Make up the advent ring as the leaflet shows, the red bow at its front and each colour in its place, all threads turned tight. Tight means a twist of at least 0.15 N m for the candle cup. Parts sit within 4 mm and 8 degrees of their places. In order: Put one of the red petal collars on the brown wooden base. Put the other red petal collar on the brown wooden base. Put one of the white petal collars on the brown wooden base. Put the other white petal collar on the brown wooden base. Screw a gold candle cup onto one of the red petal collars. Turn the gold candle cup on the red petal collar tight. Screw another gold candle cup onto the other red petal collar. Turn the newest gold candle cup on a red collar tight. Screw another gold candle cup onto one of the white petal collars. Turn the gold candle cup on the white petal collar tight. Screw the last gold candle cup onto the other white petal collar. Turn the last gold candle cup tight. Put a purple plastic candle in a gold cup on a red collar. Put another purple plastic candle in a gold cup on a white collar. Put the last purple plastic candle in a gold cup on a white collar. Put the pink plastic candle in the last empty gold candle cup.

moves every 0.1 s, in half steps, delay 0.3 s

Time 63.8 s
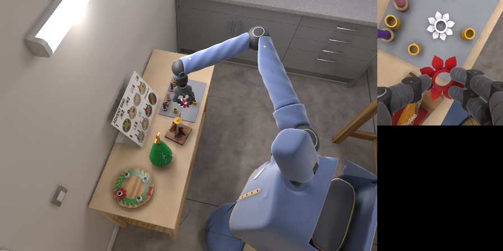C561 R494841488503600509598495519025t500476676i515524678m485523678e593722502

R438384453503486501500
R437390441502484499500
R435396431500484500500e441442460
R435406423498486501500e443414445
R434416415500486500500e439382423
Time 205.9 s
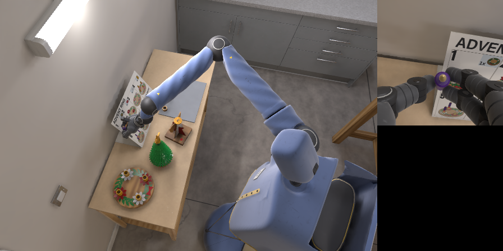C561 R408831420442580514513492599010t500483676i515516678m485514678e533720472

R472510371497486502500e440518442
R476516371497486502500e443526442
R480520373496486501500e445530441
R486528374494488499500e450530442
R494536375495488496500e451532439
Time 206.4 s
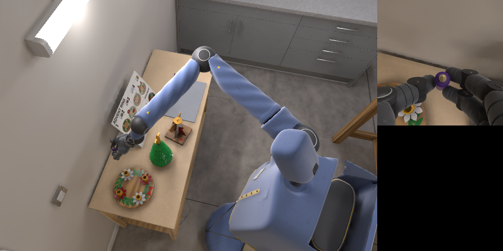C561 R399833386440580505501495600010t500483676i515516678m485514678e517723456

R507546381495488493500e451542439
R522556395497492492500e459546448
R537566416497496492500e470546460
R540564446498498494500
R528550473
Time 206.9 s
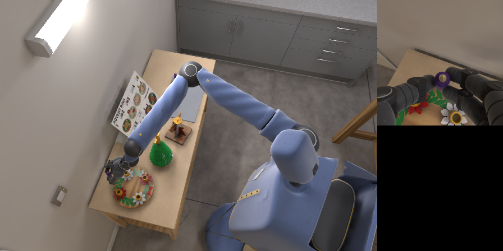C561 R398844354443582496490499600010t500483676i515516678m485514678e504732440

R513530491
hold
R502500499
hold
hold
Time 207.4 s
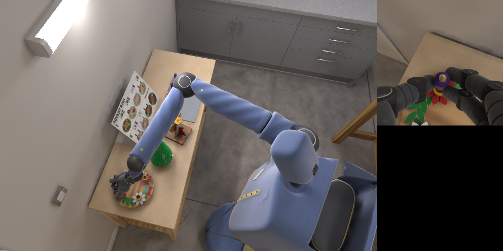C561 R404857345446584494489500599010t500483676i515516678m485514678e501739436

R501500497
R501504497
R503506498
R503504498499500498500
R502508496
R501512497500500500500
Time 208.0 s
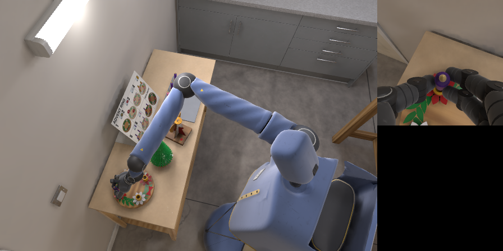C561 R404858345446584494489500599010t500483676i515516678m485514678e501739436

R502516496
R501518497
R501520497
R501516497
R501508497
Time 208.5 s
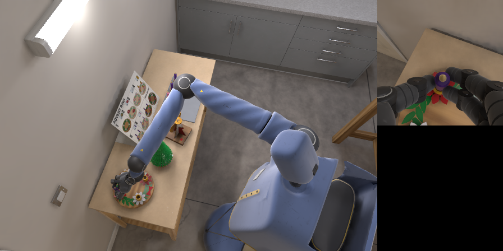C561 R405861345446584494489501599010t500483676i515516678m485514678e500742436

hold
hold
Rt500504499i500496499m500498500
Rt500499500i500499500m500500501
Rt500498500i500502500m500502500
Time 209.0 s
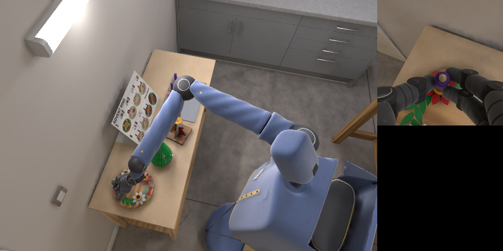C561 R404864345446584494489501599010t500483676i515517678m485515678e500743436

Rt500497500i500503500m500503500
R501500497t500496500i500504500m500504500
Rt500492500i500508500m500510500
Rm500509500
Rt500494500
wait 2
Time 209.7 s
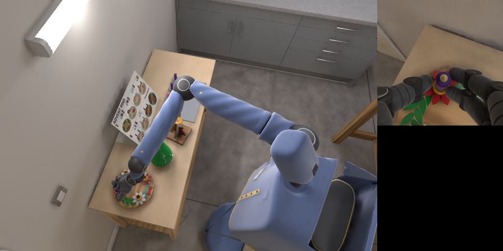C561 R404864345446584494489501599026t500475676i515524678m485523678e500744436

R506490498m500501500
R519476499
R530460501
R540450502
R535436505
R521418512498502501500
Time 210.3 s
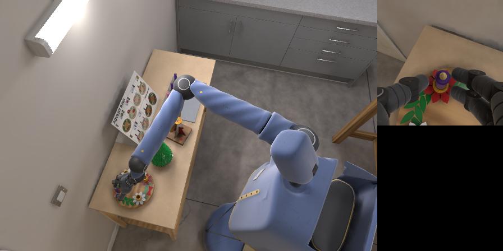C561 R407861345446584494489501599032t500472676i515526678m485526678e502740438

R512404531499504503500
R512396553501508504500
R520400574502508506500
R525412589503510505500
R532424602506510501500e564442561
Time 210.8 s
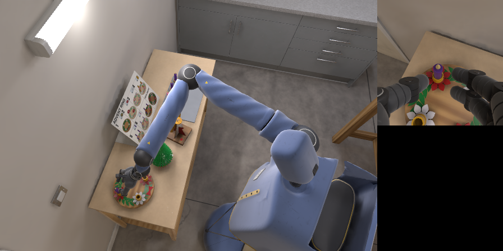C561 R413841351444583494491501600032t500472676i515526678m485527678e509726447

R535436607506510498500e567448558
R535446610506510498500e571458560
R538454615506512498500
R541460615506512498500
R542468617505512497500
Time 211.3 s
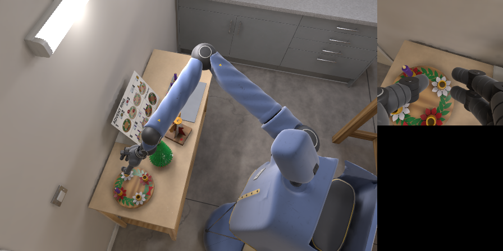C561 R421821377442581502500497600032t500472676i515526678m485527678e527711463

R543472619505512497500e580482556
R543478619508512497500
R543480619508512497500
R544486616505512497500
R546490619505512497500
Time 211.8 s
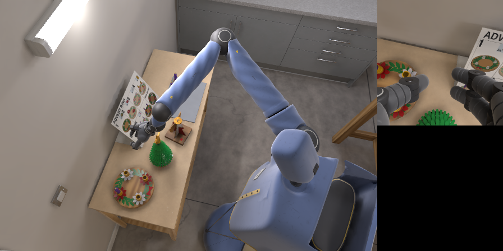C561 R432812409443582511510493599032t500472676i515526678m485527678e548705478

R545492622506512498500e581504544
R544496620506512498500
R545500617506512498500
R546506616508514497500
R546508616508514497500e570518532
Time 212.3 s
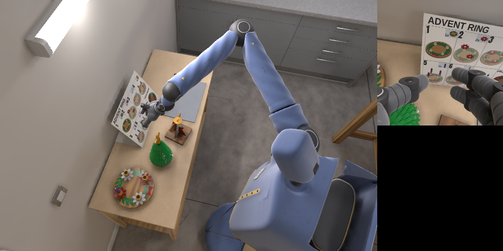C561 R443810441447582521520488597032t500472676i515526678m485527678e570706491

R547512618506512498500e574520529
R547516618506512498500e574526529
R547522618506512498500e567532527
R547526614505512497500e562530523
R547532614506512498500e561534521
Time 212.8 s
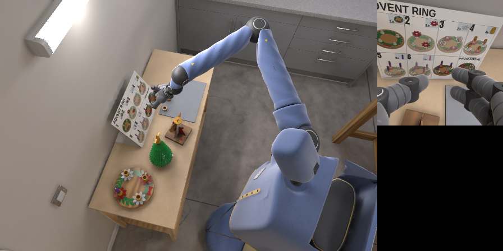C561 R456813473451582530530483594032t500472676i515526678m485527678e590711499

R547536611506510498500e560536520
R547544611506510498500
R546550605506510498500
R546564602503510501500
R541572595499506503500
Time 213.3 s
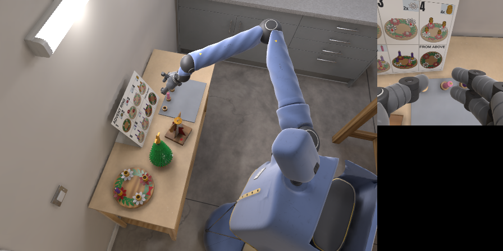C561 R468822504456581538538479590032t500472676i515526678m485527678e606719504

R543584587492502510500e566562515
R540592575484498516500e577566513
R537602560479496519500e577576510
R527604539480492521500e562570506
R514588520485492517500
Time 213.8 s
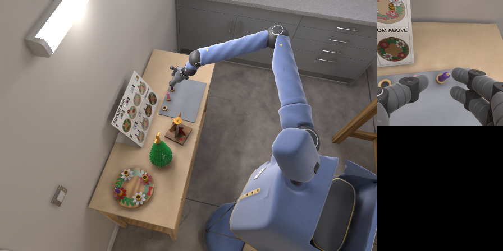C561 R479841530456581538544482588032t500472676i515526678m485527678e621733508

R496558508
R488530501496498505500
R492510496
hold
R502496496
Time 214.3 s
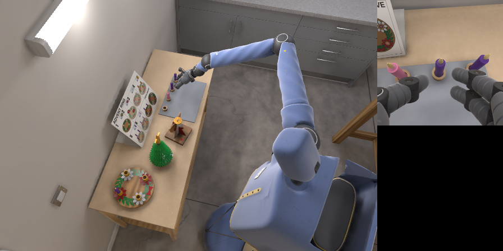C561 R483863539446580526541499591032t500472676i515526678m485527678e628744508

hold
R494502499
R484510501
R476520504
R473526507500498500500
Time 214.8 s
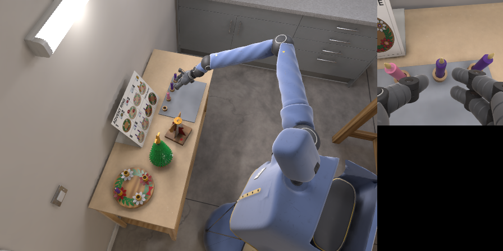C561 R482864539445579525541500591032t500472676i515526678m485527678e627745508

R476524507
R483522507
R486518505
R488516504
R490512500
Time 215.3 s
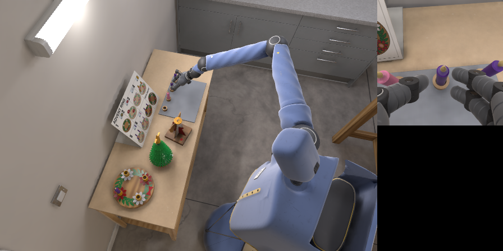C561 R476871541445580524540500591032t500472676i515526678m485527678e618748509

R494504499
hold
hold
Rt500504500i500495500m500495500
hold
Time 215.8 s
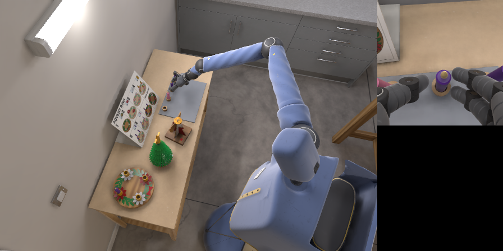C561 R473875542445580524540500591032t500472676i515526678m485527678e615750508

Rt500504500i500495500m500495500
Rt500504500i500495500m500495500
Rt500504500i500495500m500495500
Rt500504500i500495500m500495500
Rt500504500i500495500m500495500
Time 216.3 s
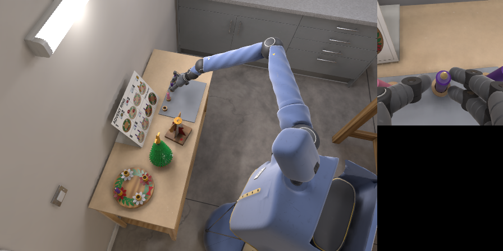C561 R473875542444580524540500591022t500476676i515521678m485521678e615750508

Rt500504500i500495500m500495500
Rt500499500i500499500m500495500
Rt500499500m500495500
Rt500503499i500497499m500499499
Rt500508497i500495498m500498498
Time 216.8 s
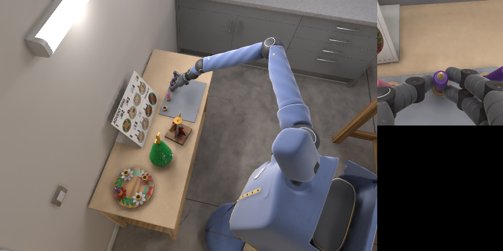C561 R473875542444580524540500591013t500481677i515516679m485515678e615750508

Rt500507498i500496499m500500499
Ri500495498m500498499
Rm500497499
Ri500494498
hold
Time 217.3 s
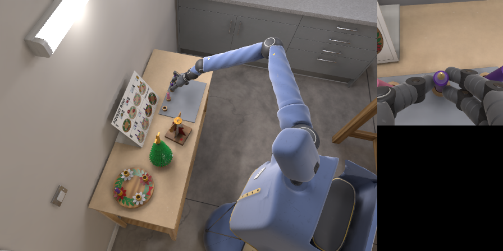C561 R473875542444580524540500591011t500482676i515516678m485514678e615750508

Rt500505498
hold
R501486497t500506498
R501470497
R496452498503500501500i500494498m500497499
R487440499505502497500
R471422496510504493500i500493497e463460496
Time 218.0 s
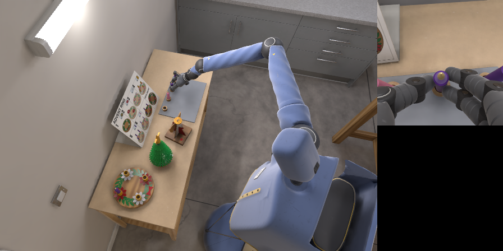C561 R473874542444579524540500591011t500482676i515516678m485514678e616749509

R449402486518506488500t500506498m500496499
R433394466521508485500i500492497
R425396445521508485500t500507498
R426406427516504489500
R428418414507500495500e414456477
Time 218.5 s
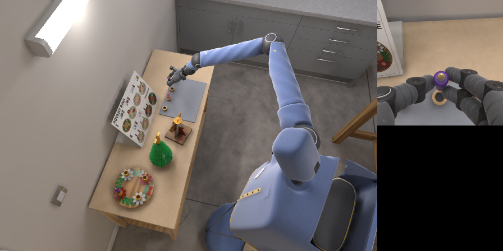C561 R466855541449580533543490590010t500482676i515515678m485513678e607737507

R432430401500498500500e431460477
R433438393495496503500
R437448388495496503500
R439458384493496505500
R440464381492496503500
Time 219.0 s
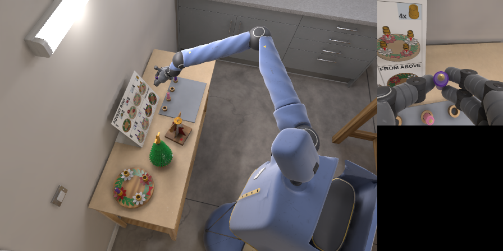C561 R447834521453579540543481588010t500482676i515515678m485513678e588725502

R444470376492494503500e439484474
R446474377492494503500
R450478374491494504500
R453484372491494504500
R453488372493494505500e438500470
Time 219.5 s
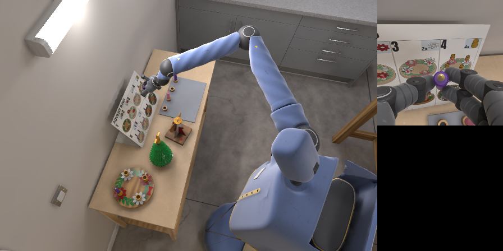C561 R431825490449579533539488591010t500482676i515515678m485513678e571720495

R453492369492494503500e436500467
R457498367491494504500e435504465
R462502368491494504500
R465506369491494504500
R465510369491494501500
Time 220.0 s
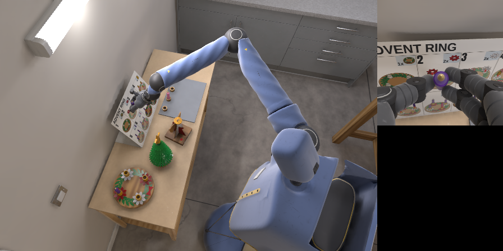C561 R418822457445580524535496594010t500482676i515515678m485513678e554719487

R467516367491494501500
R472522368492494503500e435522455
R478528367491494504500e437524454
R482532369489494502500
R489542371491494501500
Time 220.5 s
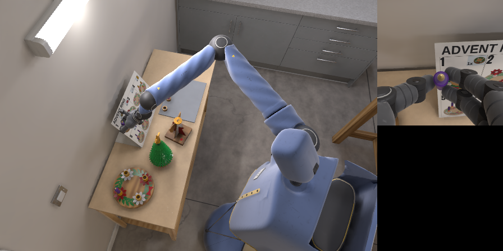C561 R409826423442580515531505595010t500482676i515515678m485513678e536723475

R498554377
R507564381501498497500
R519576394505500497500
R530580416508502497500
R532574444506502498500
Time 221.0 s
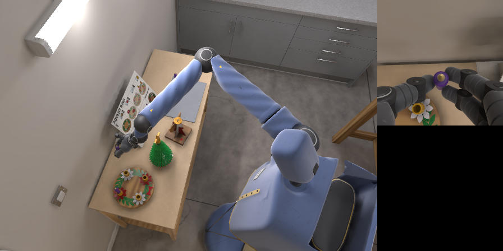C561 R405837390441580508527511596010t500482676i515515678m485513678e519731460

R524558471e480532478
R513536491e489524491
R505512497
hold
R501498497
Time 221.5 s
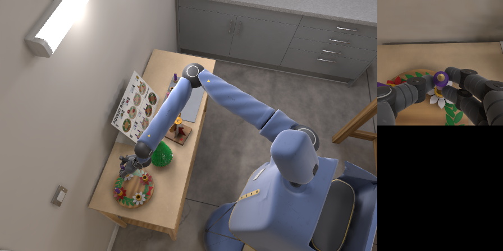C561 R411856374443581512528506596010t500482676i515515678m485513678e510740451

hold
hold
hold
hold
hold
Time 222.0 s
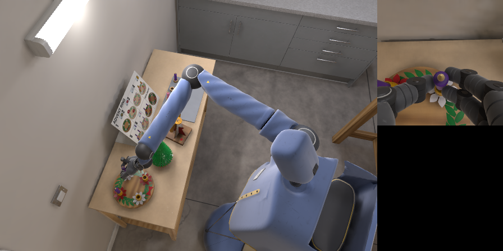C561 R411857374443581511528506596010t500482676i515515678m485513678e510741451

R501504497503500493500
R499508496504500488500
R498512494
R499514496
R503516498
R502516499
R501516497
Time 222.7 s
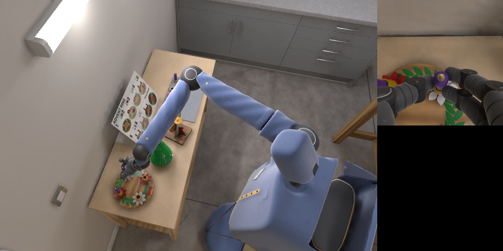C561 R411860374448584513528503596010t500482676i515515678m485513678e508741448

R501514497
R501508497
hold
hold
Rt500503499i500496499m500499500
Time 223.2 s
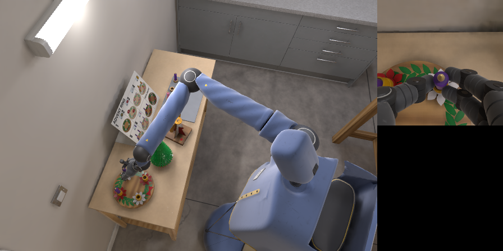C561 R411864374447584513528503596010t500482676i515515678m485513678e508744448

Rt500500501i500499500m500499500
Rt500498500i500502500m500502500
Rt500497500i500503500m500503500
Rt500496499i500504500m500505500
Rt500492500i500509500m500511500
Rm500510500
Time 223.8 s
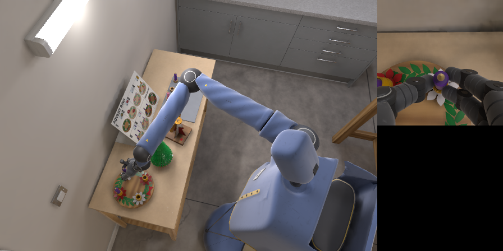C561 R411864374447584513528503596013t500480677i515517678m485514678e508744448

Rm500508500
hold
hold
R507490495
R518474490
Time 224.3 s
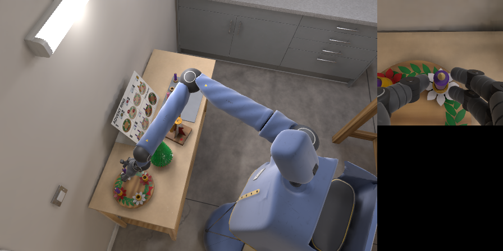C561 R412864374447584513528503596031t500472677i515526678m485525678e508744448

R530458487
R539446485
R529432497498500501500
R505418514494502502500
R487404541489504505500
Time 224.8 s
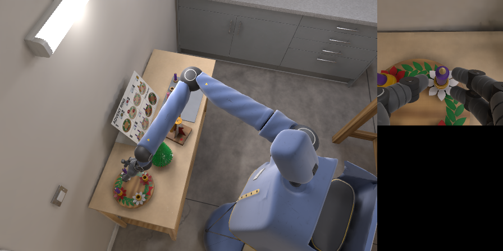C561 R416859373447584512528503596032t500472677i515526678m485526678e509739449

R485398566487504506500e567456573
R493400588488506508500e580456581
R503410600493508507500
R512422609498510504500
R515434613501510502500
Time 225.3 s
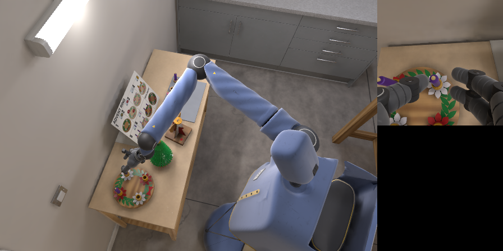C561 R416836383444582508530512595032t500472677i515526678m485526678e523727464

R520444617504512499500
R524454619504512499500e573476549
R529460623504514499500
R534466623503514498500
R536472623503514498500
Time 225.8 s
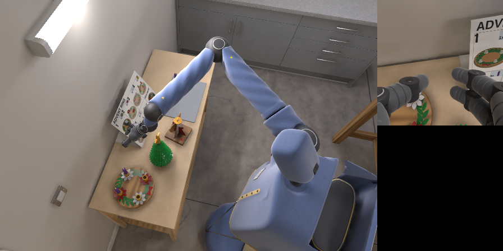C561 R420818413442581512538513591032t500472677i515526678m485526678e543718479

R536478623504514499500e572498540
R538482625504514499500e572498538
R540484625504514499500e570502534
R544492623504514499500e570512534
R544498623504516499500e568514531
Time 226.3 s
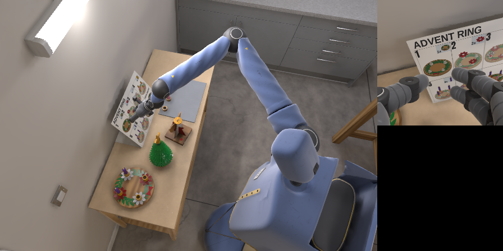C561 R429811447445581521549511586032t500472677i515526678m485526678e564716491

R545500622504516499500e567516529
R546504624503514498500e565520528
R550510621503514498500e563518524
R550516618504514499500
R550518618504514499500
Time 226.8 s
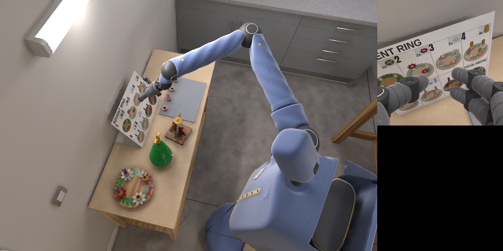C561 R440811480449580531560508579032t500472677i515526678m485526678e582719499

R552524617504514499500
R555532615504514499500e553528517
R557538611504512499500
R558544608504512499500
R560554604504512499500
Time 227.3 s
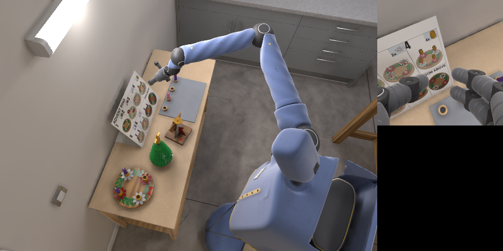C561 R453816513454580538570505572032t500472677i515526678m485526678e598724504

R559562596504512499500e541538510
R560572587504512499500e533538509
R559582576504510499500e530542508
R559596561504508499500e527550508
R555604545506506501500e522550507
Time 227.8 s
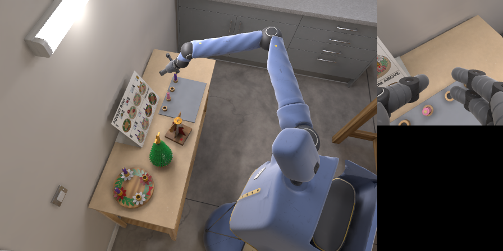C561 R469831541460580545577503564032t500472677i515526678m485526678e610733507

R549606522506504501500e516552506
R534588511
R515560507
R501532504
hold
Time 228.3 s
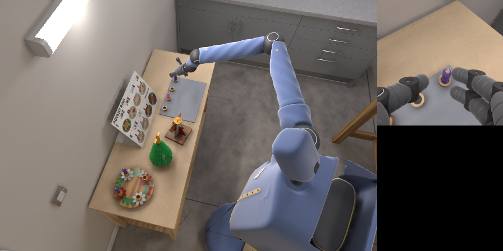C561 R483858555463578550581500559032t500472677i515526678m485526678e615744508

R498498497
hold
hold
hold
hold
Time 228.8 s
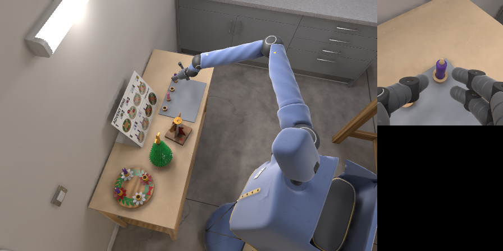C561 R483865556463578550581500559032t500472677i515526678m485526678e615747508

R499494496
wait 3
R495506506
R487514514
R485524517500498500500
R485526517
